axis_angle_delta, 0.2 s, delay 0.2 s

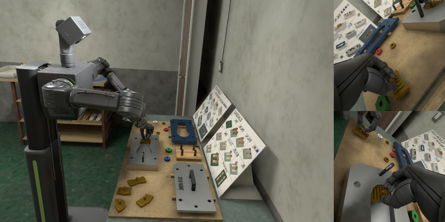R 426 81 68, 5 4 -100, 57 82 6, 14, tips 12 26 105, 20 53 105, 5 52 105, -9 36 47, -18 36 43. L 371 324 49, 0 -1 -100, -97 25 0, 5, tips 13 -31 104, 20 -49 105, 5 -48 105, -8 -34 49, -18 -34 44. Base. Camera 482 -1164 714, 4 93 -36, 100 -2 6

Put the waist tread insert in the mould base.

right position: -1.1 -8.4 5.6; rotation: -0.09 0.13 -0.99 6.0; gripper: 1.5; thumb: 0.0 0.0 0.0; index: 0.0 0.0 0.0; middle: 0.0 0.1 0.0; ring: 0.0 -0.1 0.4; little: 0.0 -0.2 0.4
left position: 3.7 -7.6 8.0; rotation: 0.10 0.02 1.00 4.2; gripper: 0.0; thumb: 0.0 -1.0 -0.3; index: -0.1 0.5 -0.2; middle: -0.1 0.5 -0.3; ring: -0.1 -0.1 -0.1; little: 0.0 -0.1 -0.1
base: 0.0 0.0 0.0
